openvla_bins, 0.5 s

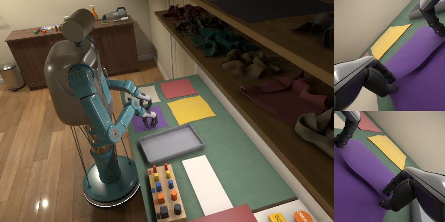R -101 93 1574, 7 79 60, 96 -22 19, 16, tips 15 18 124, 21 47 125, 5 51 125. L -145 -20 1726, 7 79 61, -98 17 -11, 9, tips 15 -29 124, 21 -54 127, 4 -52 125. Base. Camera 1033, -6 -80 -60

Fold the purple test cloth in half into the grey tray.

128 128 128 128 128 128 0 131 154 121 126 114 121 128 122 125 128 128 128 128 128 128 0 131 107 122 126 141 122 128 134 125 128 128 128
